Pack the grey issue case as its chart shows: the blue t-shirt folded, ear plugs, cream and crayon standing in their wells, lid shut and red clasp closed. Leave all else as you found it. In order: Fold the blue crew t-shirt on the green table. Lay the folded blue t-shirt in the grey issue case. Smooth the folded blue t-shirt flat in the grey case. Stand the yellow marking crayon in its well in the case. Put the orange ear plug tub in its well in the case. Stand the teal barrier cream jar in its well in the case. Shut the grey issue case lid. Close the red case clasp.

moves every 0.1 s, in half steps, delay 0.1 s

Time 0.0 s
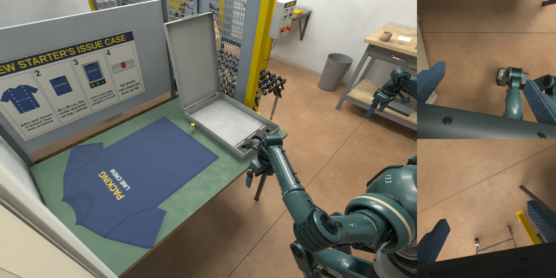C545 R716674470499600500414499449110e777652444 L555688378499600500586501551110e569638305

hold
R500496500 L500496500
R500488500e500488500 L500488500e500488500
R500476500e500474500 L500476500e500476500
R500466500e500466500 L500466500e500466500
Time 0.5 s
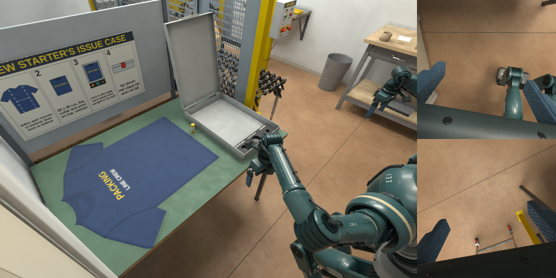C545 R716672470499600500414500449110e777651444 L555686378499600500586501551110e569637305

R500458500e498460502 L500458500e500460500
R500448500e496454501 L500448500e502454500
R500452500e498456500 L500452500e502456500
R500460500e500460500 L500460500e500460500
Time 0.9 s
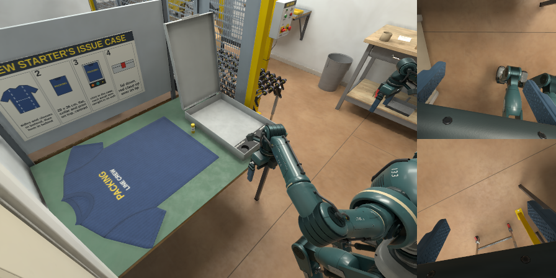C545 R716662470499600500414500449110e776642444 L555676378499600500586501551110e569628305

R500462500e500460500 L500462500e500460500
R500464500e500462500 L500462500e500460500
R500462500e500462500 L500462500e500462500
R500462500e500462500 L500464500e500462500
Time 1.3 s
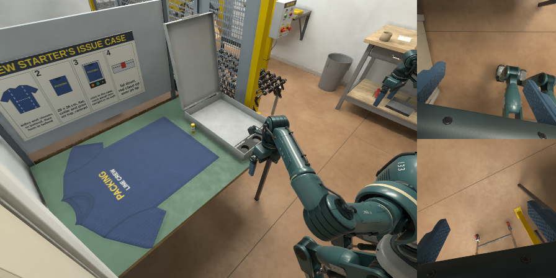C545 R716653470500600500414500449110e776633444 L555667378499600500586501551110e569619305

R500462500e500462500 L500462500e500462500
R500464500e500462500 L500462500e500462500
R500462500e500462500 L500462500e500462500
R500462500e500462500 L500462500e500462500
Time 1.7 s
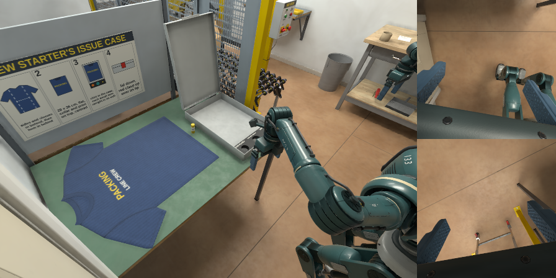C545 R716645470499600500414500449110e776624444 L555658378499600500586501551110e569611305

R500464500e500462500 L500464500e500462500
R500464500e500462500 L500464500e500462500
R500462500e500462500 L500462500e500462500
R500462500e500462500 L500462500e500462500
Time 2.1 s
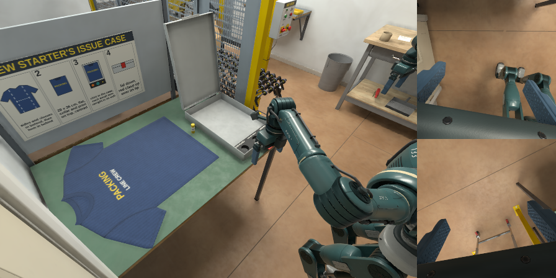C545 R716636470499600500414500449110e776616444 L555650378499600500586501551110e569602305

R500466500e502464500 L500466500e498464500
R500474500e504466499 L500474500e496466499
R500484500e502478498 L500486500e498480500
L500496500
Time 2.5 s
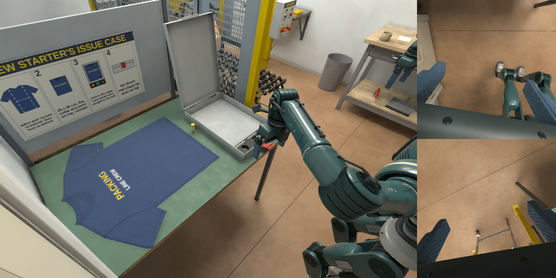C545 R716630470499600500414499449110e777608444 L555643378499600500586501551110e569594305

hold
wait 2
R500500500
hold
L494500497500496500500
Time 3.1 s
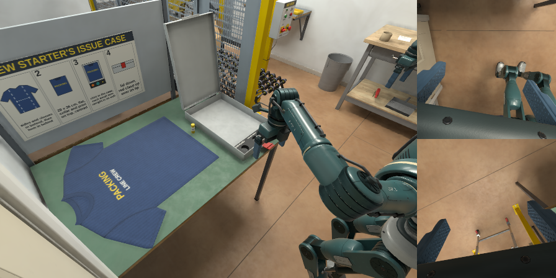C545 R716629470499600500414500449110e777607444 L555643378499600500586501551110e569594305

L484502489502488502500
L471504481504480503500
L458506472504474503500e503512474
L450510464506466503500e503514470
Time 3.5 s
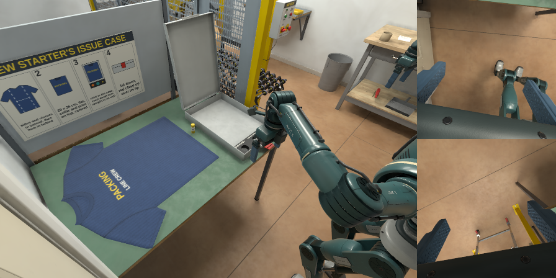C545 R716629470499600500414499449110e777607444 L550644375498600501580501560110e569596302

L445514457506458501500e502526464
L440524451506452501500e500534464
L437534446506450501500e500540464
L441542445504448499500e500548464
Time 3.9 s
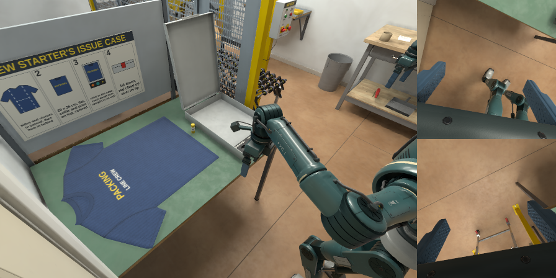C545 R716629470499600500414499449110e777607444 L537648365496600506556498583110e569601295

L444554447505444497500e497556471
L449564454503444496500e496558479
L456574464501446496500e494562487
L464580473501450494500e493562495
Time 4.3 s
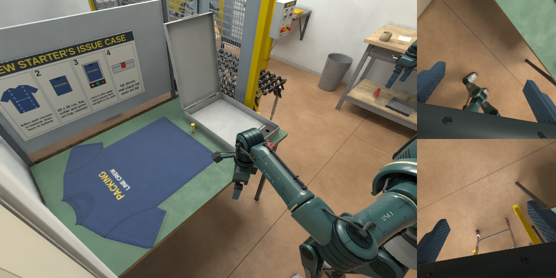C545 R716629470499600500414499449110e777607444 L525661354496600507516493598110e569613288

L472582487499452494500e489564504
L478582500497456495500e487564518
L485580514494462497500e485560526
L489574525494466499500e484548534
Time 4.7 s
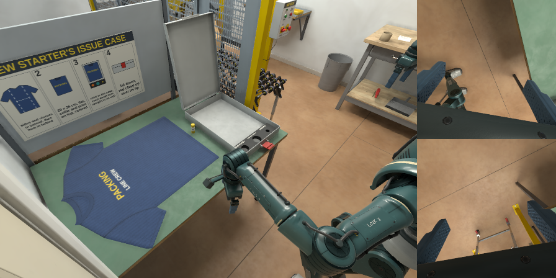C545 R716629470499600500414499449110e777607444 L519679352498600505480494598110e566627289

L492562535494470501500e484542542
L493552539493474505500e486536542
L495544542493478507500e488528543
L495532542493482507500e488518545
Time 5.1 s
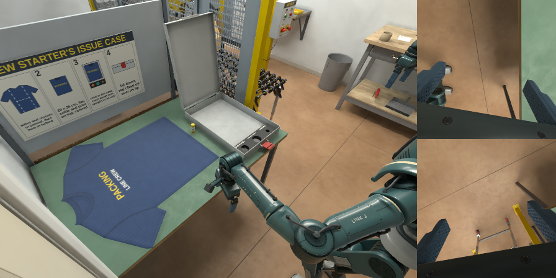C545 R716629470499600500414500449110e777607444 L517693360496600500458498591110e563638298

L495522540493486507500e491510541
L496514536494488509500e492506535
L495510530496490509500e495504526
L496506524497494508500e496502522
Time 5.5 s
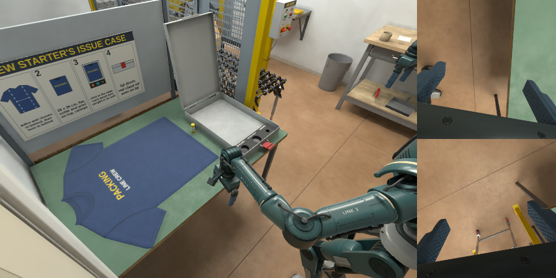C545 R716629470499600500414500449110e777607444 L516697368491599494448500586110e561641307

L497502516
L499500508500498502500
hold
L500500502
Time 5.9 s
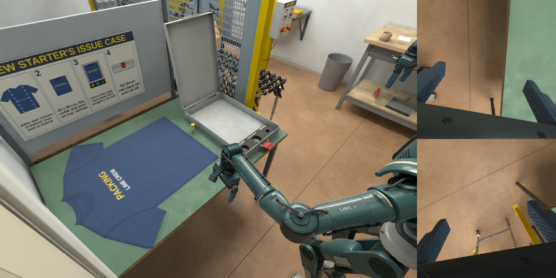C545 R716629470499600500414500449110e777607444 L515698371488599493446500584110e560641311

hold
L500500500
hold
R496502501500502500500
R487506504500508498500
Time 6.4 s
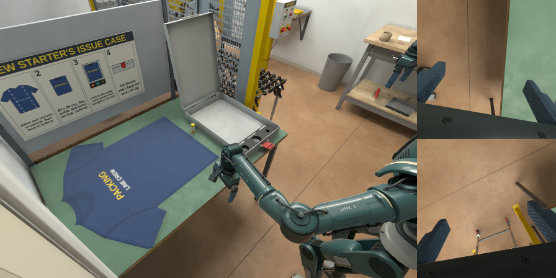C545 R716629470499600500414499449110e777607444 L515698371488599493446500584110e560641311

R476514508500516498500
R464520510500522498500
R453528512502528498500
R443536514503534496500
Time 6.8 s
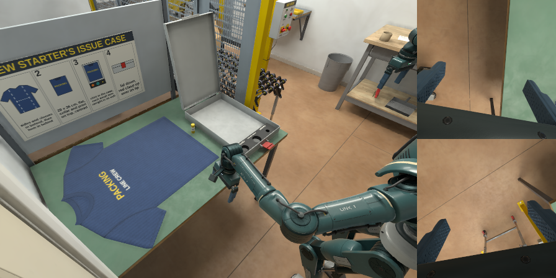C545 R709633472501600500408501462110e773606446 L515698371488599493446500584110e560641311

R435544513503538496500
R425552511505542497500e442506528
R420560506504546499500e436512529
R414568501504548499500e432514526
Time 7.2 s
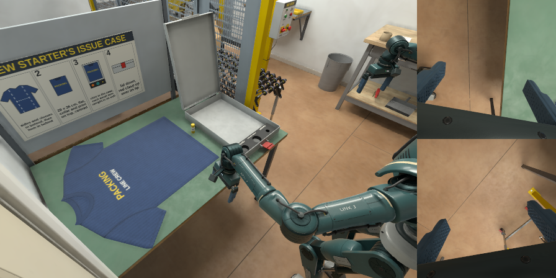C545 R694643475505600502400505492110e762606452 L515698371488599493446500584110e560641311

R409574496506550501500e431518524
R407580487506550501500
R410586480504550503500
R412588472504550503500
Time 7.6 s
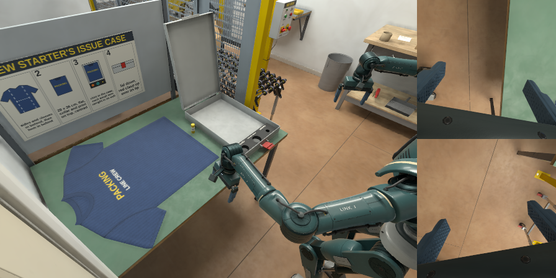C545 R674660473506600503405505530110e746609457 L515698371488599493446500584110e560641311

R415586464503548505500
R418584459503546505500
R427580454501542506500
R434574451501538506500
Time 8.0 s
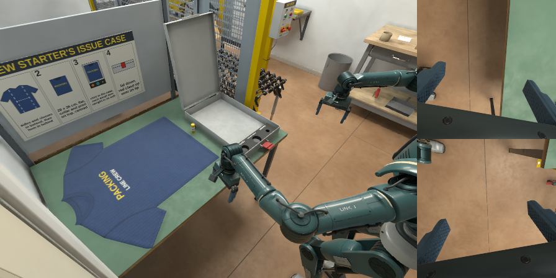C545 R656679465505600502421502562110e729617459 L515698371488599493446500584110e560641311

R441564453501534506500
R452556453499528506500
R461548458497524506500
R470536466497520504500
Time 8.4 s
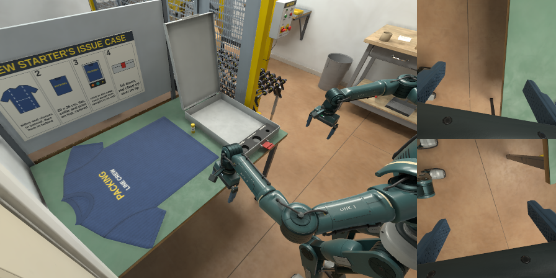C545 R644693455502600501439500579110e717624458 L515698371488599493446500584110e560641311

R478524476500514502500
R488514486500506502500
R495504493500502502500
hold
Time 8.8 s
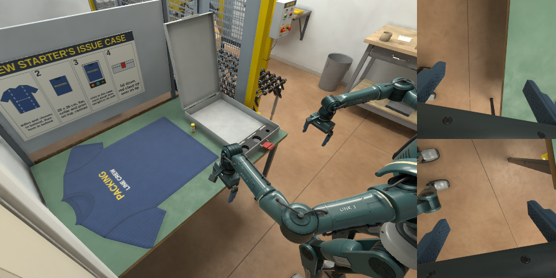C545 R640698450500600500446500584110e712628457 L515698371488599493446500584110e560641311

hold
hold
B502502501
B504505502
B508508503
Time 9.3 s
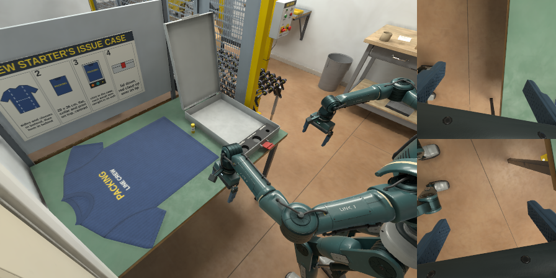C545 R639698450500600500446500584110e711628457 L515698371488599493446500584110e560641311

B511512505
R500502502 B515516506
B518519507
B521522509
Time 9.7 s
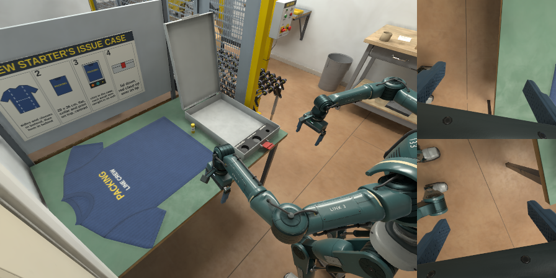C545 R629698451500600500445500583110e703628459 L506698370488599493445500583110e554641311

B523524510
B525527511
B528530512
B530532513
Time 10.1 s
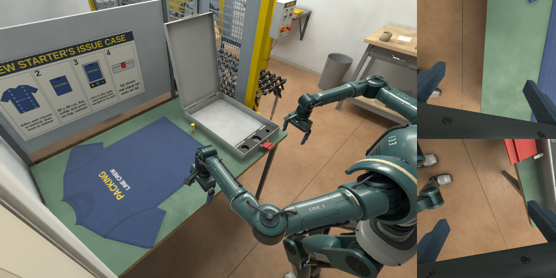C545 R611698452500600500442500582110e685628462 L490698367489599492442500581110e540641310

B532534513
B533536514
B534537515
B535538515
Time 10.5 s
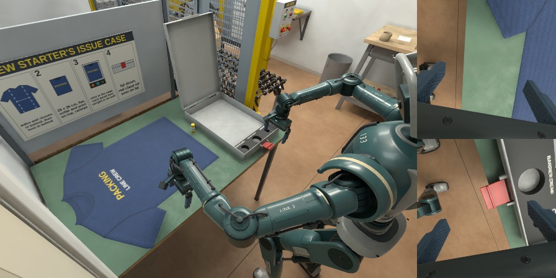C545 R585698453500600500439500579110e660628466 L469698363489599492439500579110e522641308

B536538515
B536538515
B535538515
B535538515
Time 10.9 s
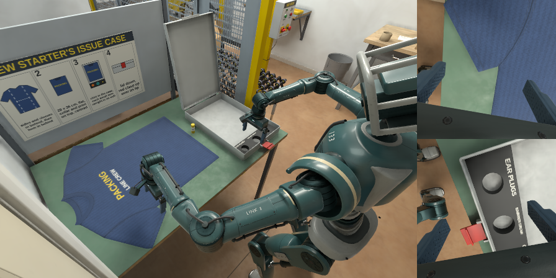C545 R557698453500600500435500576110e631628469 L445698357489599491435500576110e501641305

B534537515
B533536514
B532534513
B531533513
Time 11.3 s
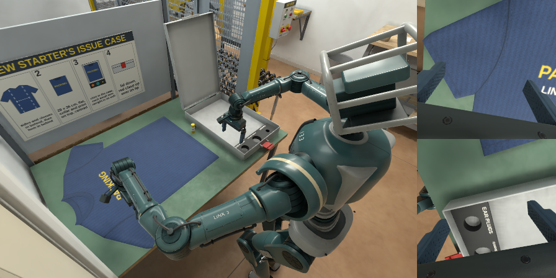C545 R531698451500600500432500573110e604628471 L423698351490599491432500573110e481641300

B529531512
B526528511
B523525510
B521522509
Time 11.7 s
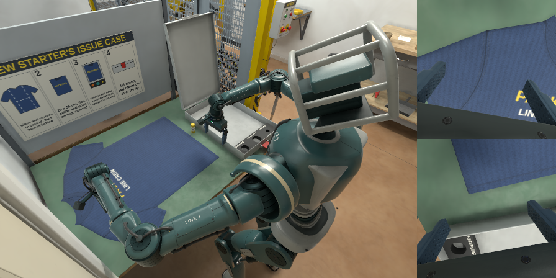C545 R509698449500600500429500570110e580628472 L405698345490599491429500570110e464641297

B518519508
B515516507
B512513505
B509510504
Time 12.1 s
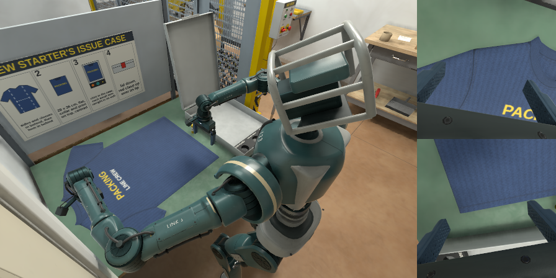C545 R496698447500600500427500569110e565628471 L394698340490599490427500569110e453641293

B506506502
hold
hold
hold
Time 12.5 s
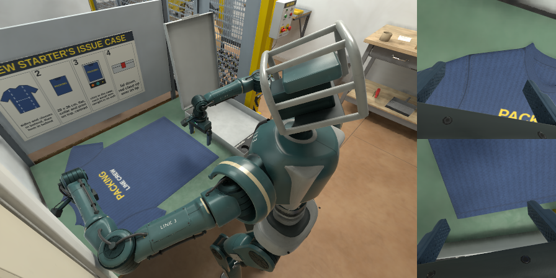C545 R492698447500600500427500568110e561628471 L391698340491599490427500568110e450641293

hold
hold
hold
hold
R500500498 L501500496
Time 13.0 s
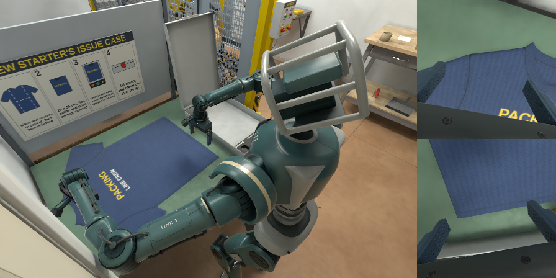C545 R493698447500600500427500568110e561628471 L391698340490599490427500568110e450641293

R499500494 L504500491 B502499498
R501500486500498500500 L507500481500498500500 B504499496
R501500482 L509500473 B507499494
R500500478500496500500 L510502465500496500500 B509498492
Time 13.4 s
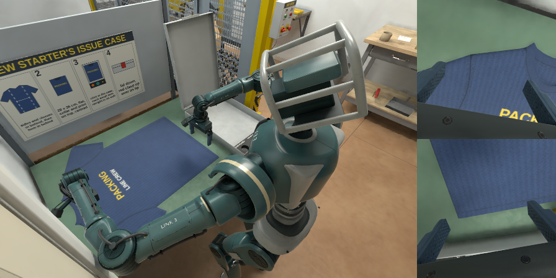C545 R493698446500600500427500568110e561628472 L392698339490599490427500568110e450640292

R499500471500496500500 L514500458 B511497491
R500500467500496500500 L517500452500496500500 B512497490
R499500463500496500500 L517500448500494500500 B513497489
R499500461500494500500 L518500444500494498500 B514497487
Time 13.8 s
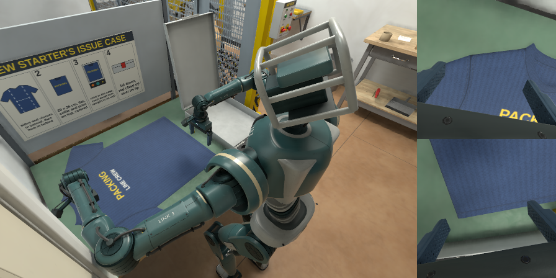C545 R493698446500600500427500568110e559628475 L392698339490599490427499568110e449637291

R501500460500494500500 L520500443500496498500 B514497487
R501500462500494500500 L521500441500496500500 B514496487
R501500462 L521500441500494500500 B515496487
R501500462500496500500 L520498445500494500500 B514497488
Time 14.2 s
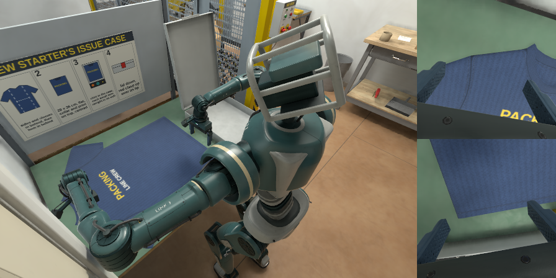C545 R493698446500600500427500568110e557628479 L392698339490599490427499569110e449629292

R500502464500494500500 L517500448500494500500 B513497488
R500500465 L515500452 B512497489
R501500472500496500500 L513500460500496498500 B510497491
R500500478 L512500466 B508498493
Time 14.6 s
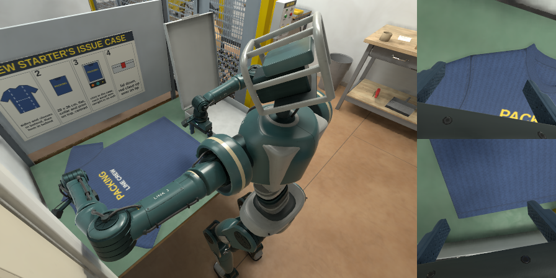C545 R493698446500600500427499569110e556628482 L392698339490599490427499568110e449622295

R499500482500498500500 L509500473500498500500 B507499494
R500500488 L506500481 B505499496
R501500494
hold
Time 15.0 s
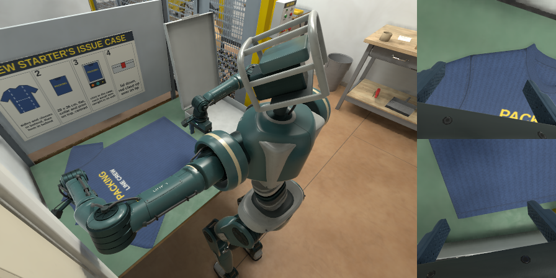C545 R493698447500600500427500569110e554628484 L392698339490599490427500568110e449618297

L500500498
hold
L500500500
hold
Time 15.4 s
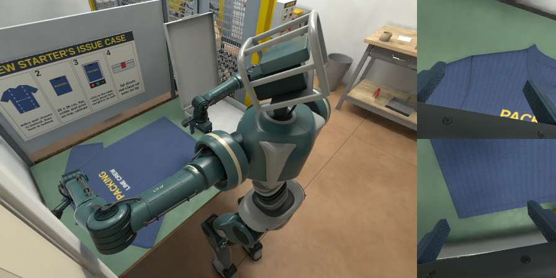C545 R493698446500600500427500569110e554628484 L392698339490599491427499568110e449618297

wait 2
R500506500 L500506500
R500520500e500520500 L500520500e500518500
R500536500e500536500 L500536500e500536500
R500542500e500542500 L500542500e500544500
